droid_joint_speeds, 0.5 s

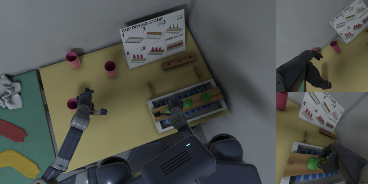R joints -11 -8 -17 125 -27 -89 38, 368 -133 934, 0 0 -100, 95 -31 0, 9, tips 15 33 125, 24 56 125, 6 58 126, -10 43 56, -22 42 51. L joints 87 79 -91 120 57 -55 40, 457 293 1062, 13 -8 -99, -99 2 -13, 88, tips 15 4 124, 23 -98 125, 6 -98 125, -10 -40 66, -21 -39 59. Torso joints 660. Base. Camera 107 113 2173, 30 -6 -95, -20 -98 0

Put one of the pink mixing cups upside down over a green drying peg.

[-0.01, 0.40, -0.02, 0.17, 0.08, -0.56, -0.13, 0.41, 0.000, -0.050, 0.001, 0.000, 0.054, 0.000, 0.000, 0.052, 0.000, 0.000, -0.003, 0.010, -0.001, -0.001, 0.008, 0.01, -0.09, 0.07, -0.56, 0.00, -0.10, 0.36, 0.09, 0.000, 0.000, 0.000, 0.000, 0.000, 0.000, 0.000, 0.000, 0.000, 0.000, 0.000, 0.000, 0.000, 0.000, 0.000, 0.000, 0.000, 0.000, 0.000]
